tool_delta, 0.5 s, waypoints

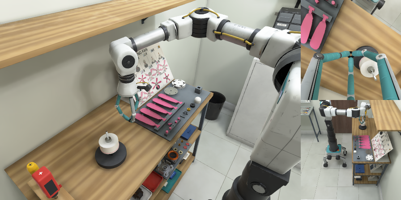R -88 574 603, 1 100 0, -60 0 -80, 8, tips 0 -9 199, 8 5 200, -11 6 200. Base. Camera 1544, 0 61 79, 100 0 0

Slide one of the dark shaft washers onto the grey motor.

R466613485500499500492t500506498i492494496m509495496 B500500500
